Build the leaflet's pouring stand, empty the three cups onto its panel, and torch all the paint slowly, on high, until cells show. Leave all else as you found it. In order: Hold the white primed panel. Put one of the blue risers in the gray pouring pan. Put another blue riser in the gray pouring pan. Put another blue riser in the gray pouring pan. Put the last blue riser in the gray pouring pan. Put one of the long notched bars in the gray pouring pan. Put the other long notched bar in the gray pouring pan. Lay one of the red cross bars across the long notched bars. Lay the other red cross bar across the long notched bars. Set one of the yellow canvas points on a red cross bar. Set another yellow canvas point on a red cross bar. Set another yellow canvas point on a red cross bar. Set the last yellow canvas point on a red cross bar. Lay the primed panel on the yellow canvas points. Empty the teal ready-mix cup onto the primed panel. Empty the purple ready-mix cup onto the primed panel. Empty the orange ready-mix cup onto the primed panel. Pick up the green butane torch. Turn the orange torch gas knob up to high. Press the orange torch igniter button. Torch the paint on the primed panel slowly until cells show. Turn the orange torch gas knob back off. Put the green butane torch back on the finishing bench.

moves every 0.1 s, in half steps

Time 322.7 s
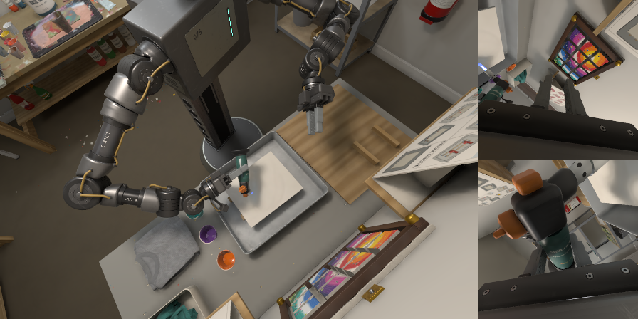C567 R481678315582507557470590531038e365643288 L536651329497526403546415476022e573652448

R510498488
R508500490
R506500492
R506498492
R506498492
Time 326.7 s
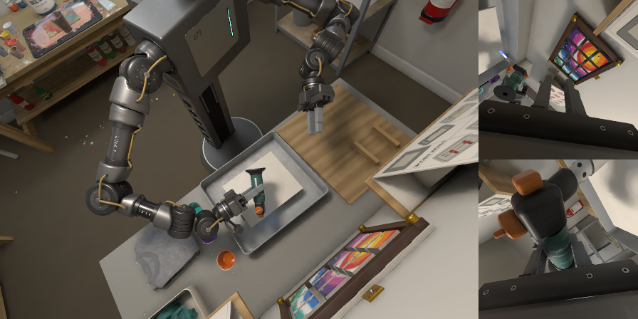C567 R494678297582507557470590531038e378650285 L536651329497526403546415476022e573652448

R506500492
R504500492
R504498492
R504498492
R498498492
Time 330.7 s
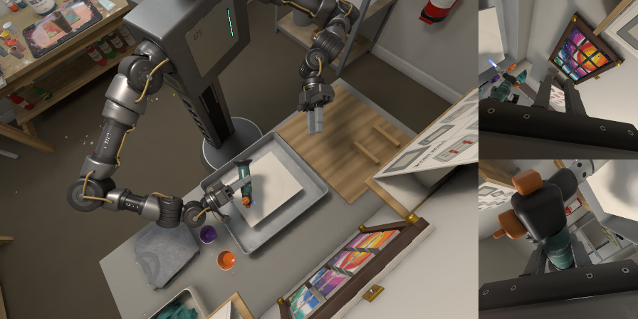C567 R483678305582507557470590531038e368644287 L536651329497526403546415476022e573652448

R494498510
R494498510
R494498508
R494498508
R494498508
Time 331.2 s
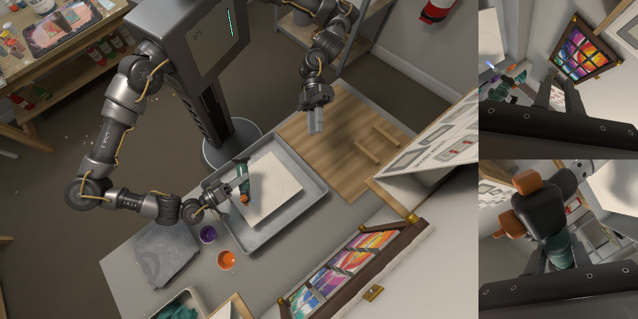C567 R481678307582507557470590531038e366643287 L536651329497526403546415476022e573652448

R494500510
R494500510
R494500508
R494498508
R494498508
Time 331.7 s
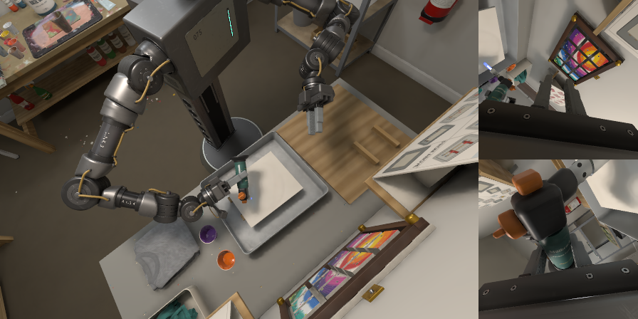C567 R480678309582507557470590531038e365642287 L536651329497526403546415476022e573652448

R494498508
R494500510
R494500510
R494500508
R494498508
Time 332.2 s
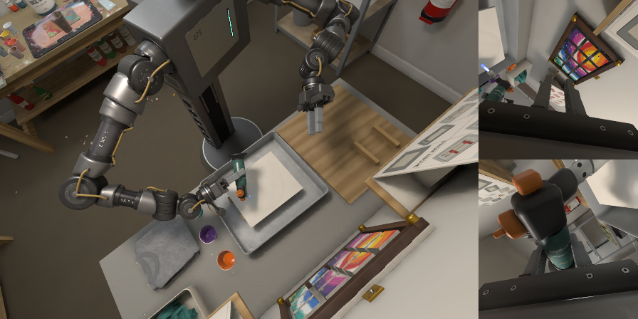C567 R478679312582507557470590531038e364641288 L536651329497526403546415476022e573652448

R494498508
R496498506
hold
hold
hold
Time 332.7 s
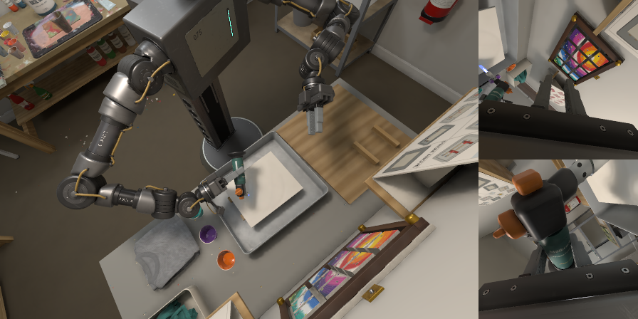C567 R477678313582507557470590531038e363640288 L536651329497526403546415476022e573652448

R496500506
R492498514
R490498514
R492498512
R494500508
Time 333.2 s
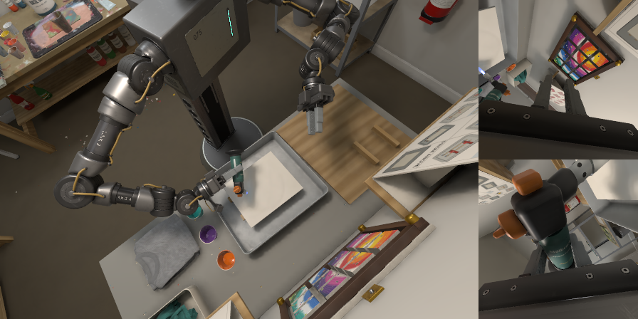C567 R476678315582508557470590531038e362639288 L536651329497526403546415476022e573652448

R494500508
R494500508
R494498510
R494498510
R494498510
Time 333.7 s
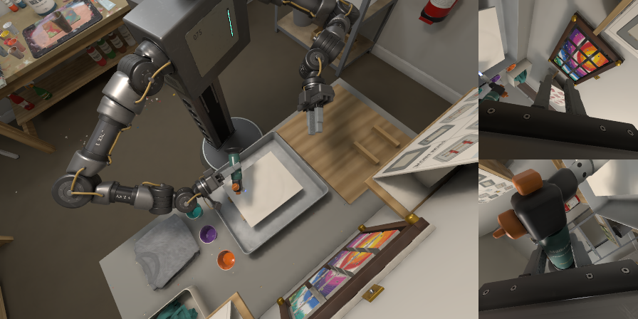C567 R474678317582507557470590531038e361638288 L536651329497526403546415476022e573652448

R494500508
R494500508
R494498508
R494498510
R494498510
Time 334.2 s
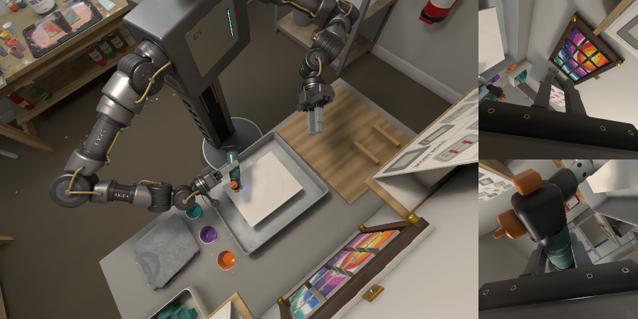C567 R473678319582507557470590531038e360636289 L536651329497526403546415476022e573652448

R494500508
R494500508
R494498508
R494498508
R494498510
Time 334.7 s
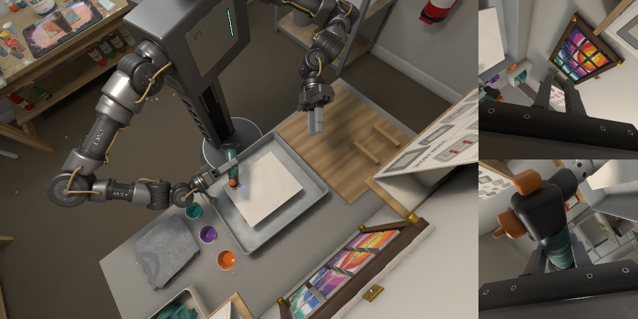C567 R471678321582507557470590531038e359635289 L536651329497526403546415476022e573652448

R494500510
R494500508
R494498508
R494498508
R494498510
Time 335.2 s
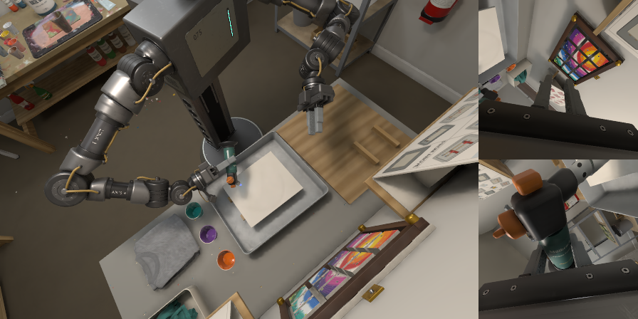C567 R470678323582507557470590531038e358634289 L536651329497526403546415476022e573652448

R494500510
R494500508
R494500508
R494498508
R494498508
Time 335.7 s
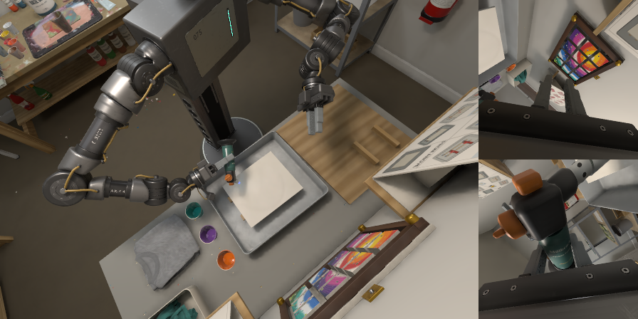C567 R468678326582507557470590531038e357633289 L536651329497526403546415476022e573652448

R494498508
R494498510
R494500510
R494500508
R494500508
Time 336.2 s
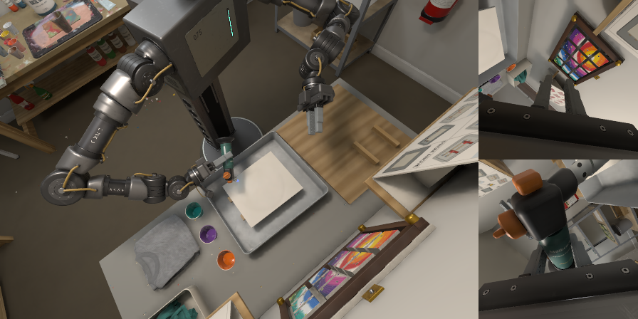C567 R466678328582507557470590531038e357632290 L536651329497526403546415476022e573652448

R496498510
R496498510
R494498508
R494500508
R494500508
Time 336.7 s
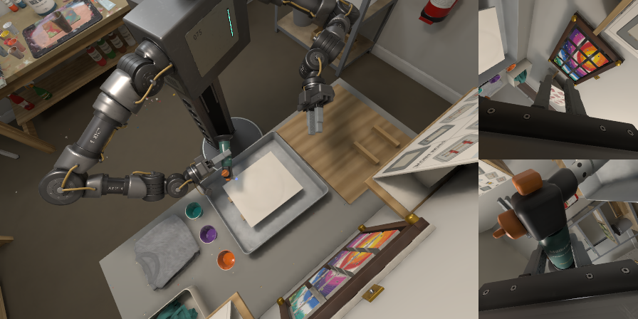C567 R465678330582507557470590531038e356631290 L536651329497526403546415476022e573652448

R494500508
R492498508
R490498502
R488498494
hold
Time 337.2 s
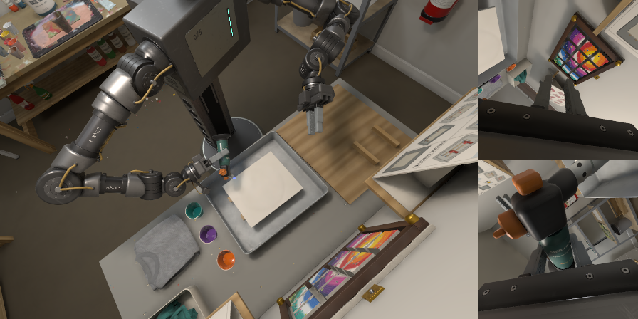C567 R463678331582508557470590531038e355629290 L536651329497526403546415476022e573652448

hold
R500500500
hold
R500498498
R500498486
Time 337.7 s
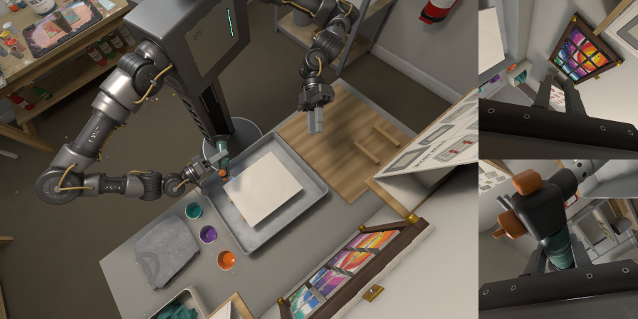C567 R463678330582507557470590531038e355629290 L536651329497526403546415476022e573652448

R502498474
R504500476
R506500486
R506500492
R506498492
